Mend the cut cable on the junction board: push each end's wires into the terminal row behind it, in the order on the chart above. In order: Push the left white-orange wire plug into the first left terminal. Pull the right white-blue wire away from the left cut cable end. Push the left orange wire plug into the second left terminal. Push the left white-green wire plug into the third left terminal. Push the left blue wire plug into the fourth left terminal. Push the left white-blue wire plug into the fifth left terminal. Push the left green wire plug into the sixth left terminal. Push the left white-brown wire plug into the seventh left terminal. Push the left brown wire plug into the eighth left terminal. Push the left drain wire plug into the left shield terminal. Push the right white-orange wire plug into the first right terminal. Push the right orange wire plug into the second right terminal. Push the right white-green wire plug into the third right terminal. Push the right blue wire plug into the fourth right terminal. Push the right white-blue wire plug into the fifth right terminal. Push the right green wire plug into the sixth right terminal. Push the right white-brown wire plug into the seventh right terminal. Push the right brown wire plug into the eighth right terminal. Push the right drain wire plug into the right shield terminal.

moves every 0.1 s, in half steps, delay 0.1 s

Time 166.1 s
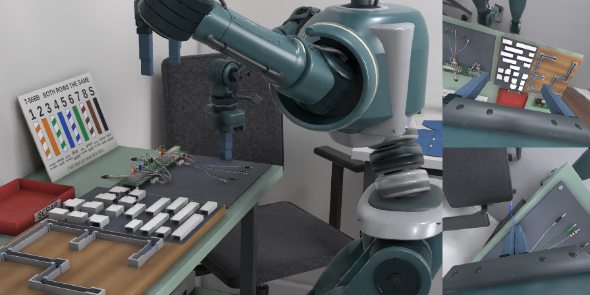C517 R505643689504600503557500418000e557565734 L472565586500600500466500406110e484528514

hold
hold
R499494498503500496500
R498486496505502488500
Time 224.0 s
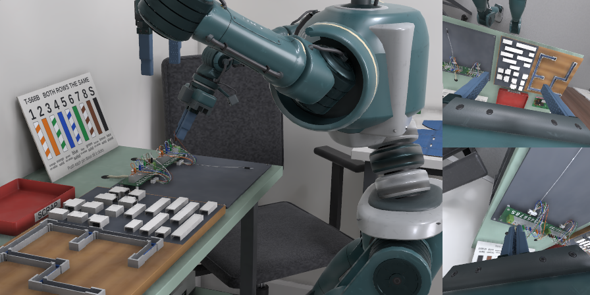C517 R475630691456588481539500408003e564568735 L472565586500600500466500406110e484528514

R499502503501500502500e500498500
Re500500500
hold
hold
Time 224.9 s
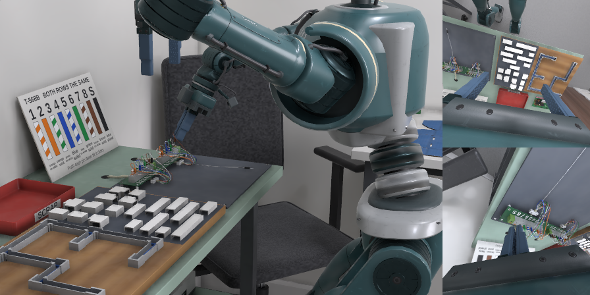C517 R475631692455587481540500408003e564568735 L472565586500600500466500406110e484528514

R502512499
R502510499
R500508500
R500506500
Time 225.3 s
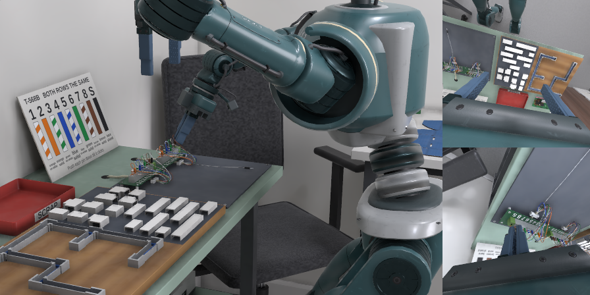C517 R475633692455587481540500408003e564568735 L472565586500600500466500406110e484528514

hold
hold
R500508500
R500512500
R500514500
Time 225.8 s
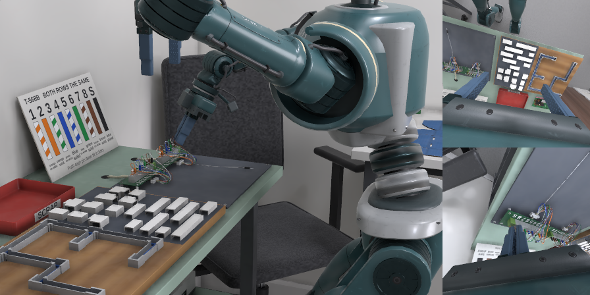C517 R475634692455587481540500408003e564569735 L472565586500600500466500406110e484528514

R500514500
hold
hold
hold
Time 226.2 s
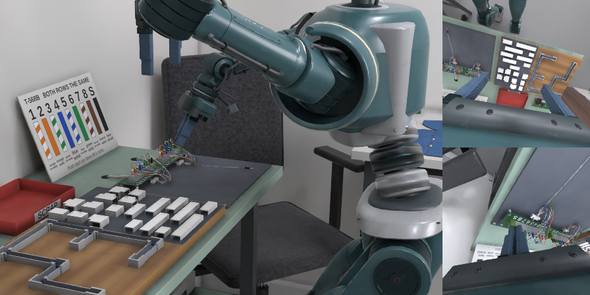C517 R475635692455587481540501408003e564569735 L472565586500600500466500406110e484528514

R500506500
R500502500
R500500500
R500498500
hold
R500498500500498500510
R500498500500498500507
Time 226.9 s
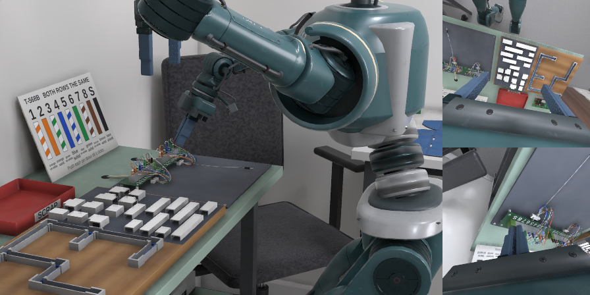C517 R475635692455587481540500408003e564569735 L472565586500600500466500406110e484528514

hold
hold
hold
hold
R505490502503504492500
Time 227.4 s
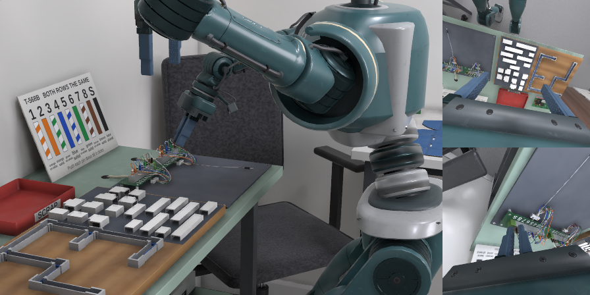C517 R475635692456587481541500409010e564569735 L472565586500600500466500406110e484528514

R510480502505510484500
R515472499508512476500
R521476497508514471500
R525482492508516467500
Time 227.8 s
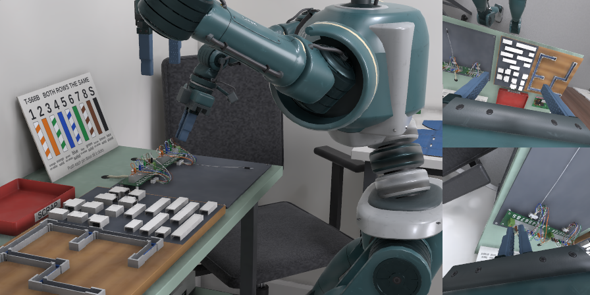C517 R477631692466593487535500406010e561567735 L472565586500600500466500406110e484528514

R527488487507516465500
R530492483507516465500
R530496483507516465500
R529496481506516466500
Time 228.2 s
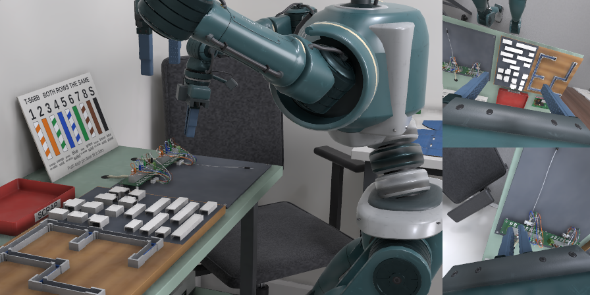C517 R483628689488599495523498403010e553563732 L472565586500600500466500406110e484528514

R529496481506516466500e456484479 Le501500502
R527494482506516466500
R527496482507516468500
R527500482504516467500
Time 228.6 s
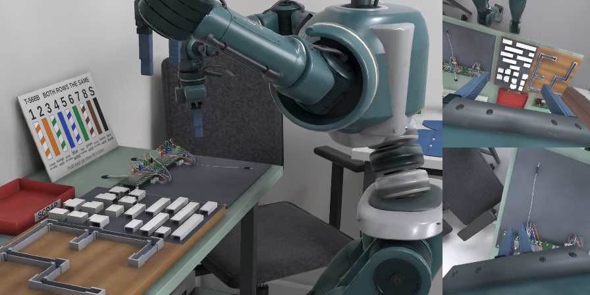C517 R489627686512599500511499401010e544560728 L472565586500600500466500406110e484528514

R528506484501514466500
R528512484498514465500
R527514482497516466500
R527516482497516466500
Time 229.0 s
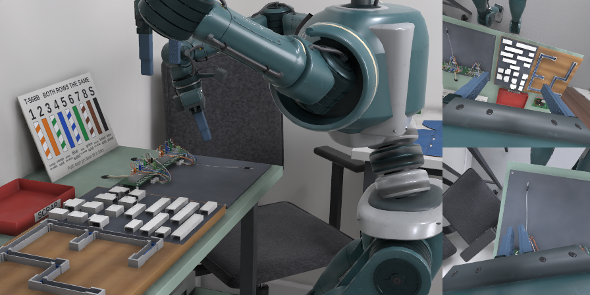C517 R494629682536593498500498400010e537562723 L472565586500600500466500406110e484528514

R527516482498516468500
R527516482498516465500
R528516484498516465500
R527516482497516466500
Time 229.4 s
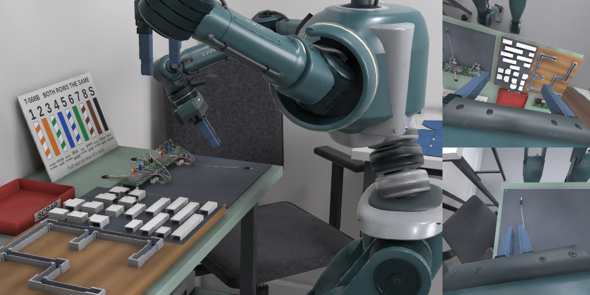C517 R500632679557582492488499401010e532566720 L472565586500600500466500406110e484528514

R525516483495516467500
R524518486493514468500e485526483
R524520486493514468500e488520484
R521516488494512474500e486512485
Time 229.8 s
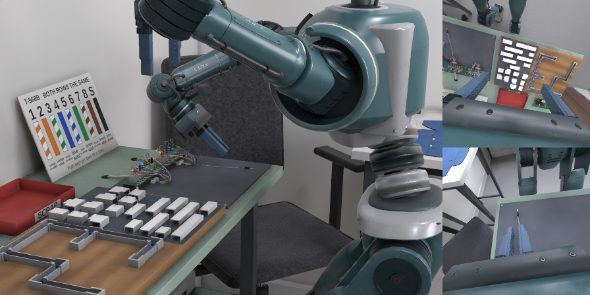C517 R505635676574565482477499403010e529572716 L472565586500600500466500406110e484528514

R515512490495510480500e490510489
R508508494497506488500
hold
hold
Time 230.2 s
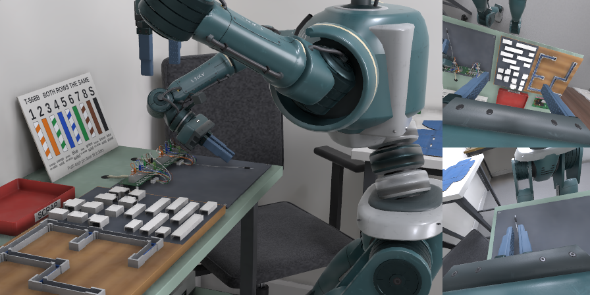C517 R508638674580555475471500404010e527575713 L472565586500600500466500406110e484528514

R500500500500500500500
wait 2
R513502496499500498500
R528504493497500495500
R538508490498502492500
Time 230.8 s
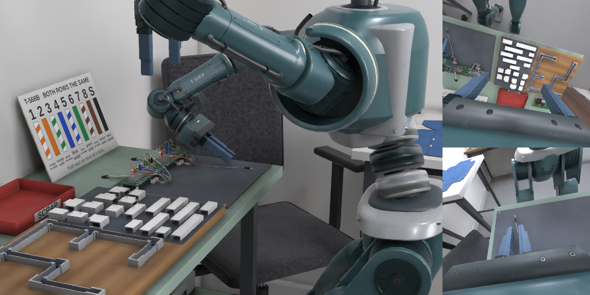C517 R509638673580554475470500404010e527575714 L472565586500600500466500406110e484528514

R539510490497502490500
R530512489
R519512493498500496500
R510510497
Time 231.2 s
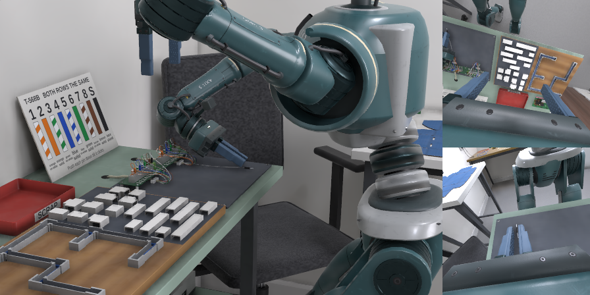C517 R517640671583549474470500405010e530577716 L472565586500600500466500406110e484528514

R506508499
hold
R502504499
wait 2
R502504499500500500489
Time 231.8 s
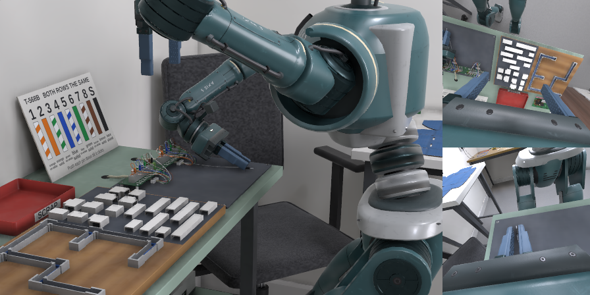C517 R518641671583548473470500405011e530578716 L472565586500600500466500406110e484528514

hold
hold
hold
hold
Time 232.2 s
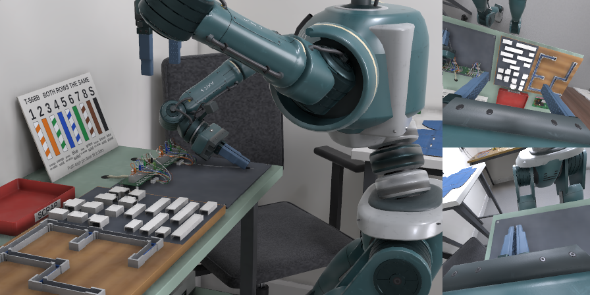C517 R518641671584548474470500405003e530578716 L472565586500600500466500406110e484528514

hold
R498498501501498506500
R495490503504494513500
R486480507507490523500
R479474512508486530500
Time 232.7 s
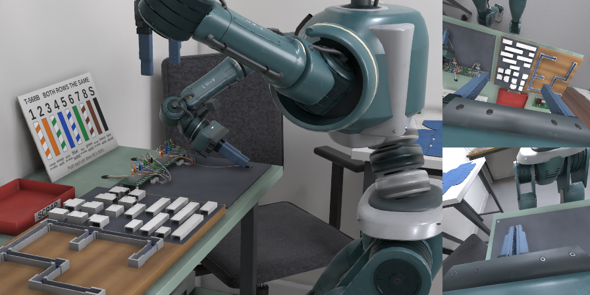C517 R517640671581554477473500404003e531577717 L472565586500600500466500406110e484528514

R475472517505484533500
R470472517506484535500e512454514
R469474518506484535500e511454513
R469474519506484535500
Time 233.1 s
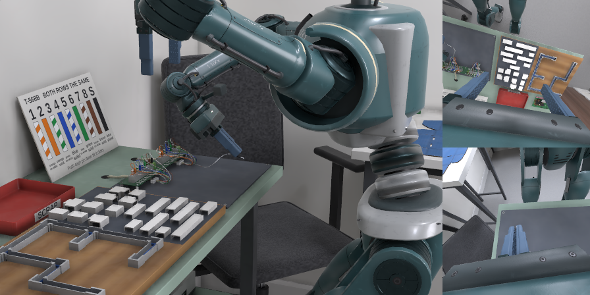C517 R512634675567573488483499401003e533568720 L472565586500600500466500406110e484528514

R469476519506484535500
R468478520503484534500
R469484518501484533500
R468488520500486536500
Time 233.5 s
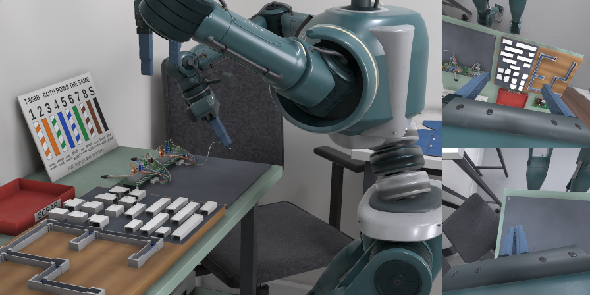C517 R505629679548588497495499400003e536561723 L472565586500600500466500406110e484528514

R468494520498486537500
R466496521497484535500
R465496519497484535500
R465496519496484538500
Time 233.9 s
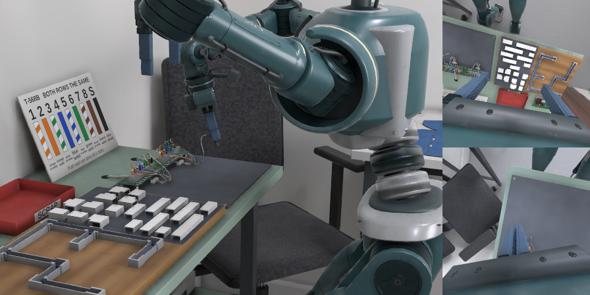C517 R498628683525597499507497400003e542559727 L472565586500600500466500406110e484528514

R466496521496484538500
R468496520497484535500
R467496519496486533500e537496515
R465498519497486535500e542502517
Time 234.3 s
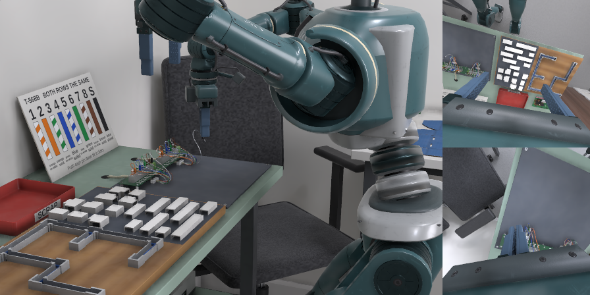C517 R491627687499600498519498402003e550559731 L472565586500600500466500406110e484528514

R464500522495484536500e544510516
R463508520493484535500e540518514
R461510521490484534500
R460514519490484534500
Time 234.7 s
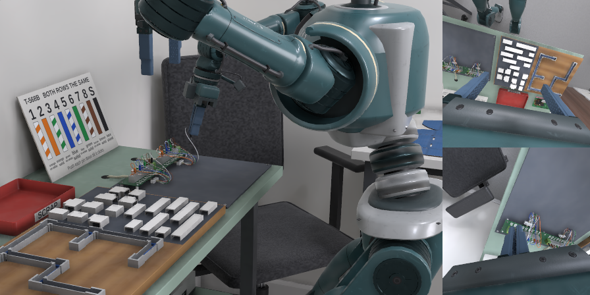C517 R483628691475596491530499405003e559560734 L472565586500600500466500406110e484527514

R467512519490486529500
R471510514492490524500
R480506510495492516500e511498504
R488504503496496511500e500476500 Le501500502
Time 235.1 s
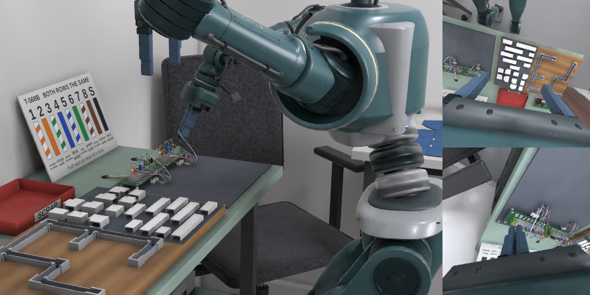C517 R477630694458589482539500408003e565564736 L472565586500600500466500406110e484527514

R495502503e497468499
Re492478497
hold
hold
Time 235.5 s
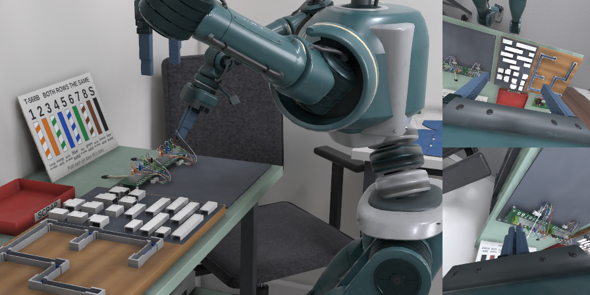C517 R476631694455587481540500408003e565560736 L472565586500600500466500406110e484528514

hold
R502502499
R502506499
R500510500
R500512500
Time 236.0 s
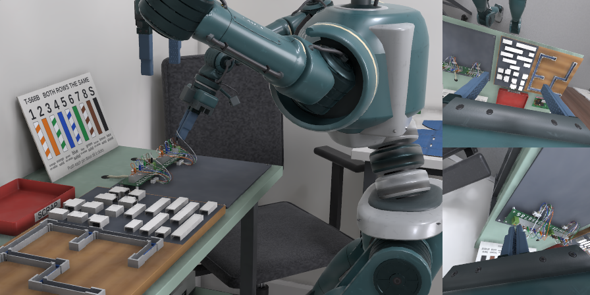C517 R476632694456587481540500408003e565560736 L472565586500600500466500406110e484528514

R500510500
R500510500
R500508500
R500506500
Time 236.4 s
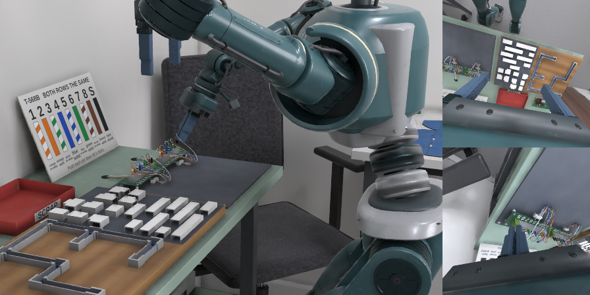C517 R476634694455587481540500408003e564560735 L472565586500600500466500406110e484528514

hold
hold
hold
R502508499
R500512500
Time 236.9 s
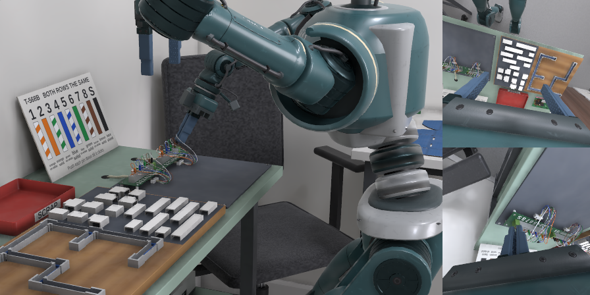C517 R476634694455587481540500408003e564561735 L472565586500600500466500406110e484528514

R500514500
R500514500
hold
hold
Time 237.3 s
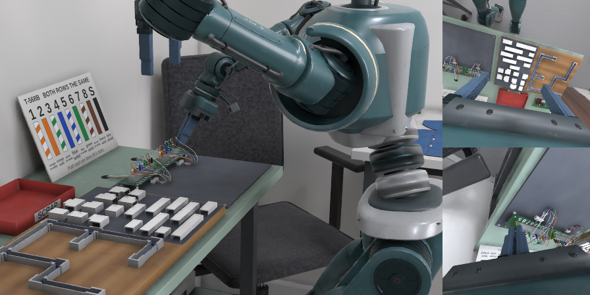C517 R476635694455587481540500408003e564561735 L472565586500600500466500406110e484528514

R500504500
R500500500
hold
R500498500
hold
R500498500500498500510
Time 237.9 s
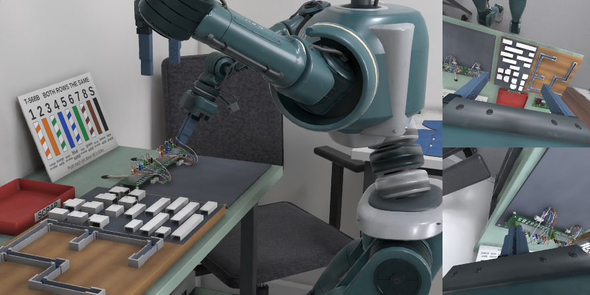C517 R476635694456587481540500408003e564561735 L472565586500600500466500406110e484528514

R500498500500498500507
R500498500500500500500
hold
hold
hold
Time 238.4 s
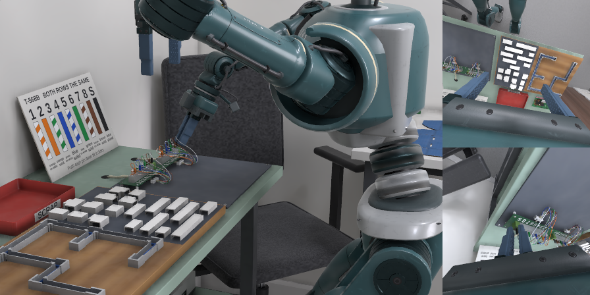C517 R476635694456587480540500408010e564561735 L472565586500600500466500406110e484528514

R505488502
R512474501500502500540
R516460492500508500540
R520452477500516500540
R524444459499526498540
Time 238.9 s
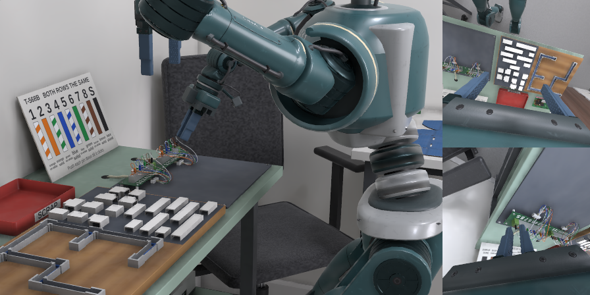C517 R478630694455587481538500407019e567560736 L472565586500600500466500406110e484528514

R527442447501534497540
R528440439501538497540
R526442438499540498540
R526444438499538498540e455460484
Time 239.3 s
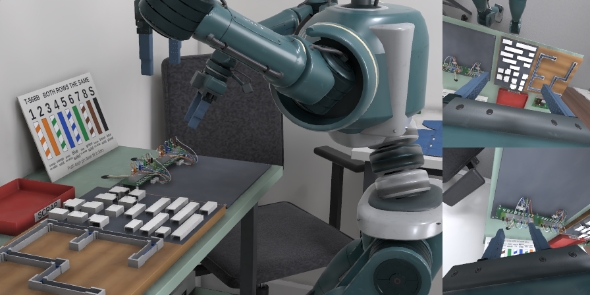C517 R483618684453588492517500401055e565555735 L472565586500600500466500406110e484528514

R526446440498536496540
R523450447499534498537
R518460455499528498500
R510478475499516498500
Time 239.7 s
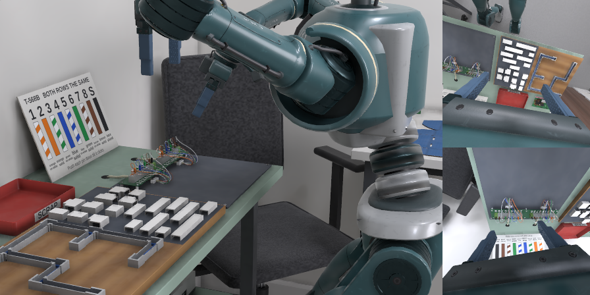C517 R488607672454589504491500400091e555547731 L472565586500600500466500406110e484527514

R503492492
hold
hold
hold
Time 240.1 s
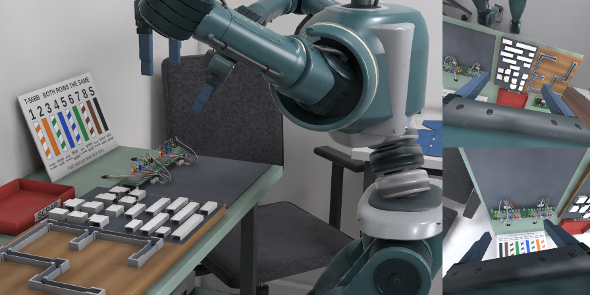C517 R489604669455589507484500401110e552545729 L472565586500600500466500406110e484528514

hold
hold
hold
hold
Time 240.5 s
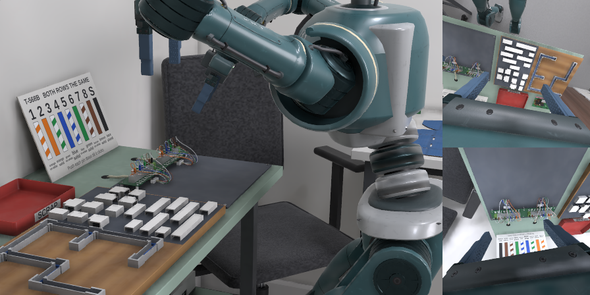C517 R489604669455589507484500401110e552545729 L472565586500600500466500406110e484528514

hold
hold
hold
hold
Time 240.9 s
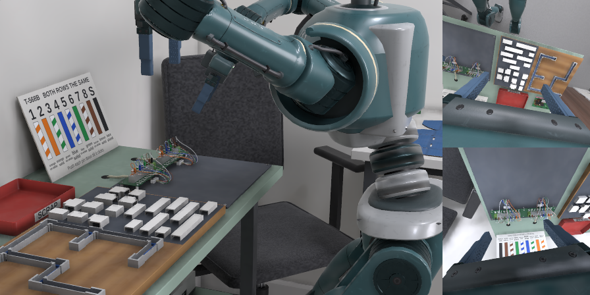C517 R489604669455589507484500401110e552545729 L472565586500600500466500406110e484528514

done
